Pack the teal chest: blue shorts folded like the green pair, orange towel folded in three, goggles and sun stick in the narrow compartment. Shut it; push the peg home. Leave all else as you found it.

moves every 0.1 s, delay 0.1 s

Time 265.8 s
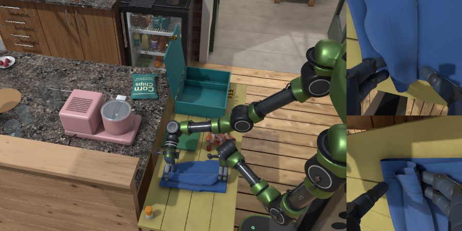C546 R492858495492590457519544588046t500468645i512531647m488531647e580784522 L560857497497599485515516598045t500532646i512469647m488470647e612808419

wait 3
R502499501502500500500 L501500501
R502498502504500500500 L501500502501500500500
R502498503506500499500 L502500503502500500500
R501498503506500499500 L502500503503500500500
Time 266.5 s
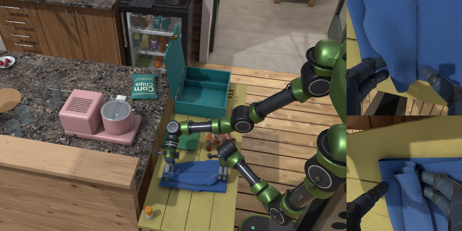C546 R492858496492591459519541589046t500468645i512531647m488531647e581785522 L560858497497599485515515598045t500532646i512469647m488470647e612808420

R501498503507500499500 L502500504503500500500
R502499503507500499500 L502501504503500499500
R502498503508500499500 L502501504503500499500
R503498504508500498500 L502501504
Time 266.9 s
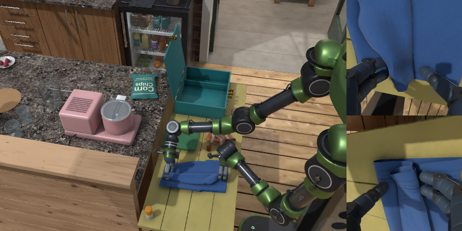C546 R492858497493594467520534592046t500468645i512531647m488531647e582786521 L561858499498599489515512598045t500532646i512469647m488470647e612808419

R502498504508500498500 L502500504503500500500
R502498504507500498500 L502500504
R502499503506500499500 L502500504503501499500
R502499502505500499500 L502500504
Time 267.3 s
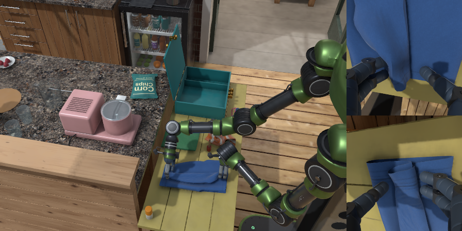C546 R493858499495597476520525595046t500468645i512531647m488531647e583787520 L561858500498600492515509598045t500532646i512469647m488470647e612808419

R502499502504500500500
hold
R501499500
hold
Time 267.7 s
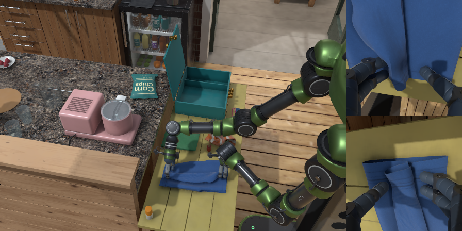C546 R493858500496598480520521596046t500468645i512531647m488531647e583787519 L561858502499600493516507598045t500532646i512469647m488470647e612808419

hold
hold
hold
L501500498
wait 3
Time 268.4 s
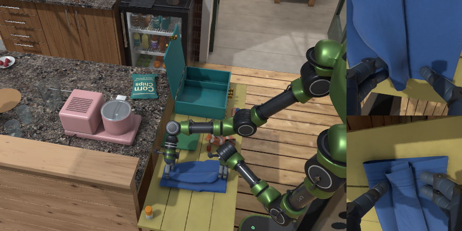C546 R493858500496598480520521596046t500468645i512531647m488531647e583787519 L562858501499600493516507598045t500532646i512469647m488470647e612808419

R501501499503500499500 L500501500502499500500
R501503499506500498500 L499502501504499500500
R502504499508500498500 L499503501506499499500
R502504500509500498500 L500503502506500499500
R502504501510500498500 L501503504507500499500
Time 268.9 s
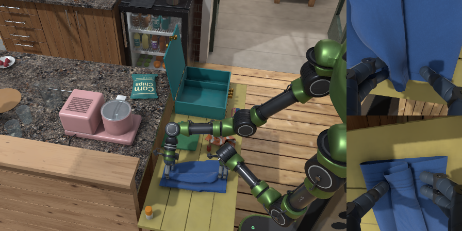C546 R493859500497599485520515597046t500468645i512531647m488531647e583787518 L561859502499600497515503599045t500532646i512469647m488470647e612808418

R502503503510500498500 L501502505507500499500
R503501505508500498500 L501502507508500499500
R503500508506501499500 L502501509508500499500
R504500511 L503500513508500498500i500501500
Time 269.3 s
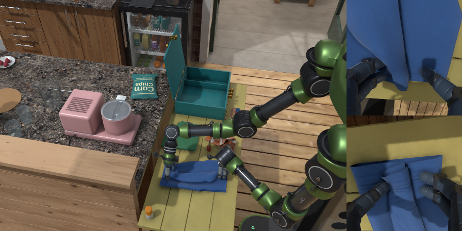C546 R494860501500600496521504598046t500468645i512531647m488531647e582786516 L561860503501600505515495599046t500532646i512469647m488470647e613808417

R505500514 L503499516508500498500
R505500517501500500500 L504499518509500498500
R505500519 L504499519509500499500
R505499518 L505500518508500499500
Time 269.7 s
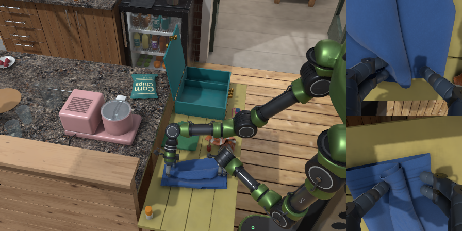C546 R495860505500600499522501598046t500468645i512531647m488531647e583787517 L562860509503599515515485598046t500532646i512469647m488470647e613808417

R505499517 L504499517508500499500
R505499515 L504499516507500498500i500502500
R505499514t500501500 L504498516507500498500
R504498513 L504498515507500499500
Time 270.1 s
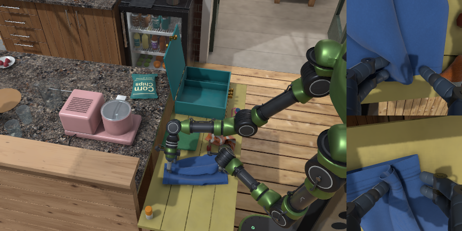C546 R496860512500600499521501598046t500468645i512531647m488531647e584788520 L563860515504597524515476596045t500532646i512469647m488470647e612808418

R504497513 L504498514507500499500m500499500
R504497511 L504498513506500499500
R504497510 L503498512505500499500
hold
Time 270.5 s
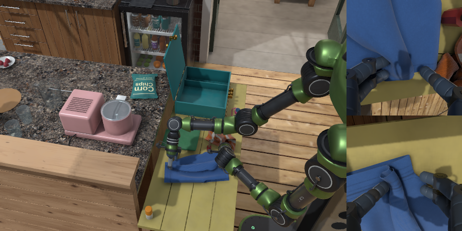C546 R497860516500600499521501598045t500468646i512531647m488531647e585789521 L564859520506595531514469594045t500532646i512470647m488469647e612808419

R501498503 L502499503502500500500
Li500499500
hold
hold
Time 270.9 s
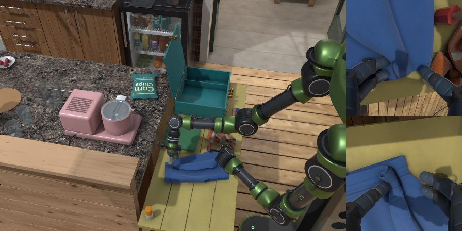C546 R498860518500600499521501598045t500469646i512531647m488531647e586789522 L564859523506594534514466593045t500532646i512470647m488469647e612808419

hold
R503490506499500500500 L500492500
R505481512498499501500 L500485500499500500500
R507474517496499501500 L500479499498500500500
R508472519496499501500 L500479498497500500500
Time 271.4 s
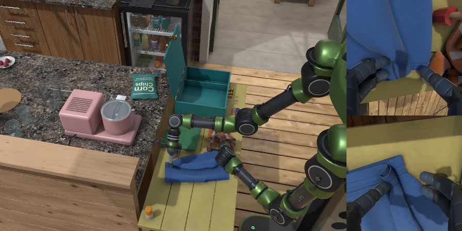C546 R498857520500600498521502598045t500469646i512531647m488531647e586789523 L564857523506594533514466593046t500532646i512469647m488469647e612808419

R510472522497500502500 L496481495495499501500
R512473523499500504500 L491485491494498501500
R514475525500500505500 L482487483493497501500
R516476526501500505500 L474489476493497500500
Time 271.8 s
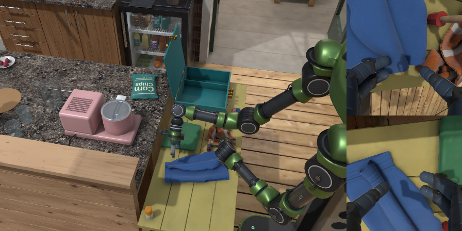C546 R501848527497600495520506598045t500469646i512531647m488531647e590792526 L563850521505596529514471595046t500532646i512469647m488469647e611808420

R518476527502500506500 L466490469492496500500
R520477527503500506500 L462493466492496501500
R521477526503501506500 L461495468491496501500
R522478525503501506500 L462497473491496501500
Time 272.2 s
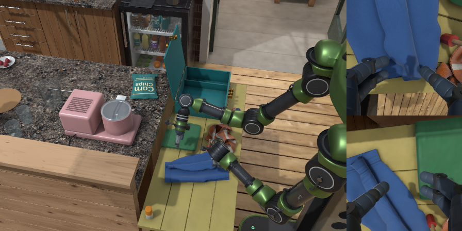C546 R506839537490599496520506598045t500469646i512531647m488531647e597796529 L552847512504598520509479597046t500532646i512469647m488469647e608807421

R523479523503502507500 L463501478491496501500
R523479521503503508500 L465506482492496502500
R524480519504504509500 L467511486492496502500
R524481517504504508500 L469514488493497502500
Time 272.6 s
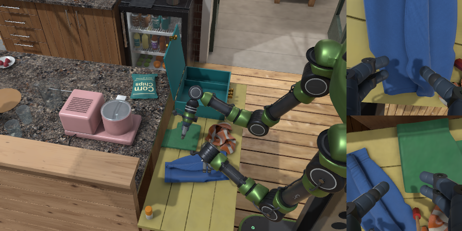C546 R513832545481598500522504598045t500469646i512531647m488531647e605800530 L539848503502599510505490599046t500532646i512469647m488469647e602805423

R523483515504504508500 L470516490493497501500
R521485513503503507500 L473515492494497501500
R515490508 L482511495
R508495503501501502500
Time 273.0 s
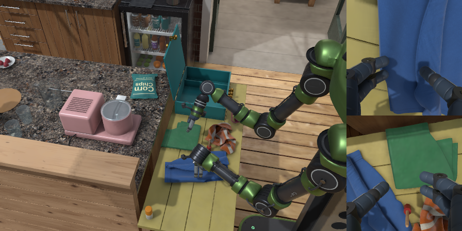C546 R521826551471596505526502597045t500469646i512531647m488531647e614803528 L528853499501600502501498600046t500532646i512469647m488469647e595803427

L498501499
R501499499
hold
hold
hold
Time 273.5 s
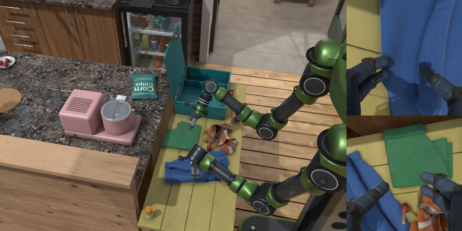C546 R523825553470595506527502596045t500469646i512531647m488531647e615804528 L526855499500600500500500600046t500532646i512469647m488469647e594802428

L501502498t500491500i500508500m500508500
L501505497t500496499i500503499m500503499
L501508496t500487497i500510498m500510498
L501509496500500501500t500495500i500505500m500505500
L501510496
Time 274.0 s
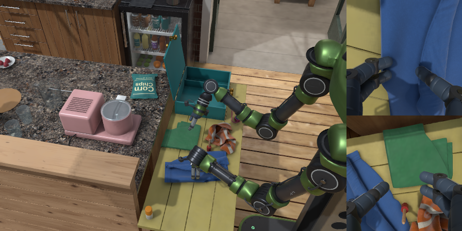C546 R523825553470595506527502596045t500469646i512531647m488531647e615804528 L526857498500600500500500600030t500523644i512476646m488476646e594802427

L501510496t500500501i500503501m500503501
L501509496t500492498i500506499m500506499
L501508496t500499500i500502500m500502500
Lt500493498i500505499m500505499
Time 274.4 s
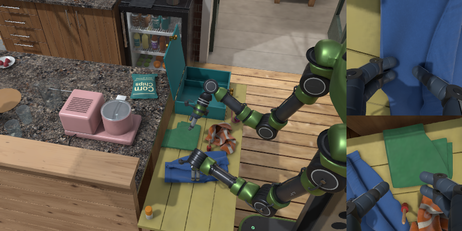C546 R523825553470595506527502596045t500469646i512531647m488531647e615804528 L526860497500600500500500600020t500518644i512481646m488481646e595803426

Lt500503502i500498501m500499501
Lt500503501
hold
hold
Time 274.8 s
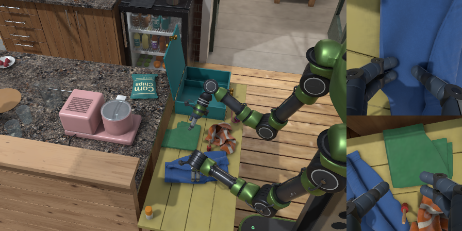C546 R523825553470595506527502596045t500469646i512531647m488531647e615804528 L526861497500600500500500600022t500520645i512481647m488481647e595803426

Lm500499500
L501500499
L501501499
hold
L501502499
L501502499
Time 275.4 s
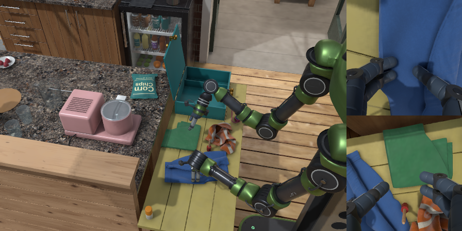C546 R523825553470595506527502596045t500469646i512531647m488531647e615804528 L526861497500600500500500600023t500521645i512480647m488481647e595803426

L501502499m500499500
L501502499
Li500499500
hold
L501501499
Lm500498500
hold
Lm500498501
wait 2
L500501498
L498501496500502500500t500501501i500499501m500498501
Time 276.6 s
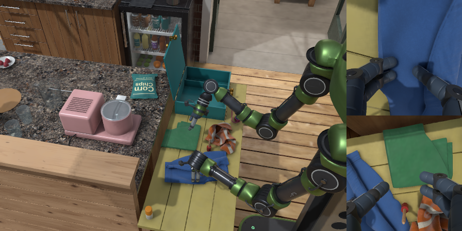C546 R523825553470595506527502596045t500469646i512531647m488531647e615804528 L526862497499600500500500600023t500521645i512480646m488480646e595803426

L496501494500504500500
L495501492500505500500i500498501
L494501491500506500500m500497501
L493501491499506500500
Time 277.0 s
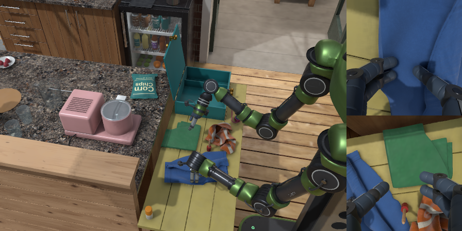C546 R523825553470595506527502596045t500469646i512531647m488531647e615804528 L525862495500600500505500600023t500521646i512481647m488481646e594802426

L492501490499506500500
L492501490500507500500
L492501490500507500500t500501499m500496501
L492501490500507500500
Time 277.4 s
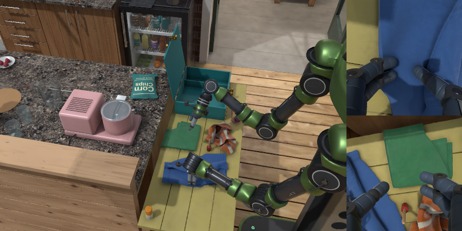C546 R523825553470595506527502596045t500469646i512531647m488531647e615804528 L522862493500600500512500599023t500521646i512481647m488481646e592802426

L492501490500507500500i500497500
L492501490500507500500
L491501490500507500500i500497501
L492501490500507500500i500498501m500498501
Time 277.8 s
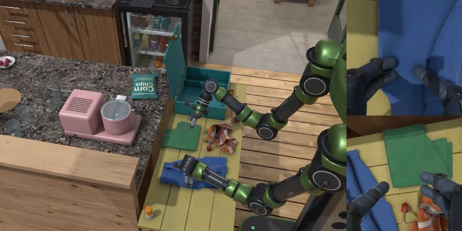C546 R523825553470595506527502596045t500469646i512531647m488531647e615804528 L519862490500600500520500598024t500521645i512480646m488481646e589801426

L493501490500506500500t500497500i500502500m500502500
L493501490500506500500t500494499i500505499m500505499
L493501491499506500500t500493498i500506498m500506498
L493501492499506500500i500504499m500503499
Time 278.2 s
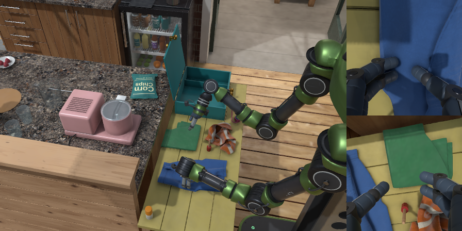C546 R523825553470595506527502596045t500469646i512531647m488531647e615804528 L517862487500600500528500596017t500518645i512484645m488485645e587800426

L495500494500504500500t500498500i500501501
Lt500501501i500499501m500499501
Lt500502501i500498501m500498501
L500500498
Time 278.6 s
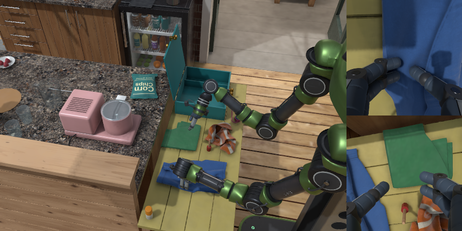C546 R523825553470595506527502596045t500469646i512531647m488531647e615804528 L515862486500600500532500595013t500516644i512487645m488487645e585799426

Li500498501m500498501
Lt500501501i500498501
L502496499502500500500t500501501
L504491499504500499500m500498501
L506488499507499498500
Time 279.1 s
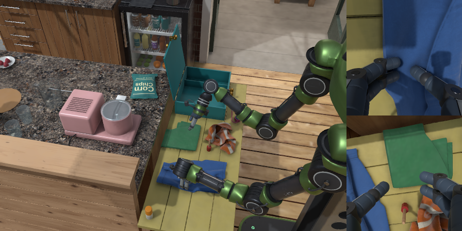C546 R523825553470595506527502596045t500469646i512531647m488531647e615804528 L515862485500600501532499595015t500518645i512485646m488486646e585799426

L507486501509499497500
L507488501509499498500
L505492501t500503500i500495500m500495500
hold
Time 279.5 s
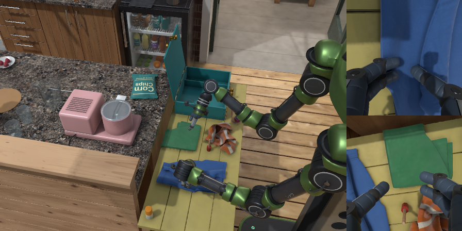C546 R523825552470595506527502596045t500469646i512531647m488531647e615804528 L517858486502599511531489595017t500518645i512484646m488485646e587800423

hold
hold
hold
L504496502505499499500t500509500i500491500m500491500
L508494504509497497500t500517500i500483500m500483500
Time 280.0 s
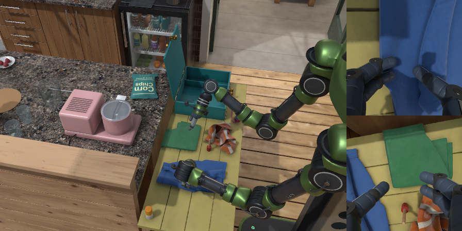C546 R523825553470595506527502596045t500469646i512531647m488531647e615804528 L518857486503599512531488594025t500521645i512480646m488480646e588801423

L512493507513496496500t500524500i500476500m500476500
L514493509514496496500t500521500i500479500m500479500
L515494512514497496500
L514495513513497497500
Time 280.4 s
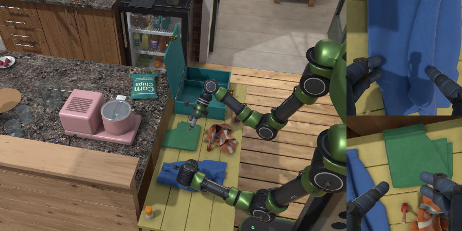C546 R523825552470595506527502596045t500469646i512531647m488531647e615804528 L521855489506596526526473593072t500545646i512456646m488456646e591803420

L513497514512497497500
L512498513510497497500
L509499509507498498500
hold
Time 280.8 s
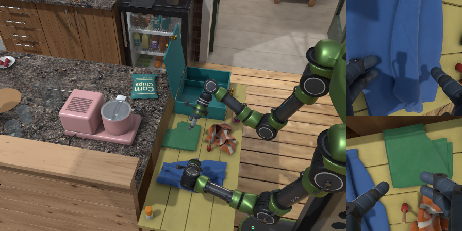C546 R523825553470595506527502596045t500469646i512531647m488531647e615804528 L526854495508592539521460589079t500549646i512452646m488453646e594804419

hold
L501499500
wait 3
L505502499
L509504499
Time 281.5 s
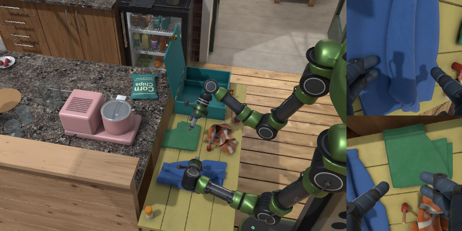C546 R523825553470595506527502596045t500469646i512531647m488531647e615804528 L526854495508591541521458588079t500549646i512452646m488453646e595804418

L513505499
L513505500
L512504501
L511504503
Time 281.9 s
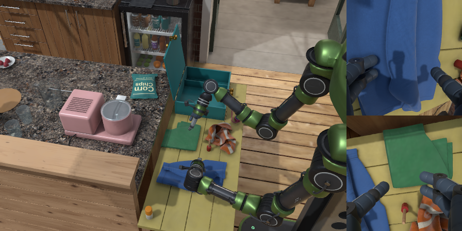C546 R523825552470595506527502596045t500469646i512531647m488531647e615804528 L530856495508591541521458588079t500549646i512452646m488453646e598805417

L509502504
L507501506
L506500509501500500500
L506500512
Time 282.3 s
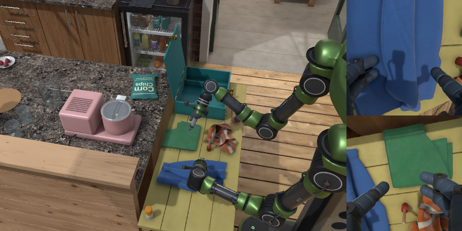C546 R523825552470595506527502596045t500469646i512531647m488531647e615804528 L533857497508591541521458588080t500549646i512452646m488452646e600806417

L505499514
L505499515
L505498515
L504497514
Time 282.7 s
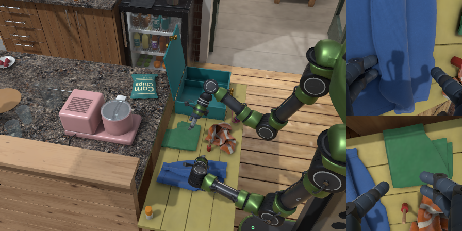C546 R523825552470595506527502596045t500469646i512531647m488531647e615804528 L534857502508591542521458588080t500549646i512452646m488452646e600806418

L504493512
L503490511
L503488511
L503488511501499500500
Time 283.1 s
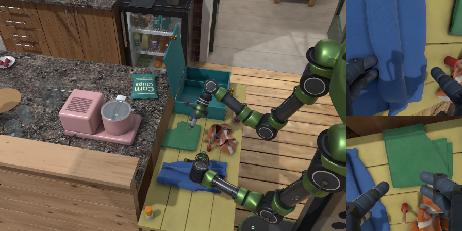C546 R523825553470595506527502596045t500469646i512531647m488531647e615804528 L535855506508591541521458588080t500549646i512452646m488452646e599805420

L503488511503499499500
L502488510504498498500
L502489510505498498500
L502489510505498498500
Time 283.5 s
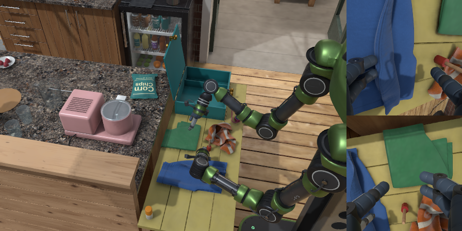C546 R523825553470595506527502596045t500469646i512531647m488531647e615804528 L536851511509589544519455587080t500549646i512452646m488452646e599805421

L502491511504499499500
L503492511503499499500
L503494511
L504494511
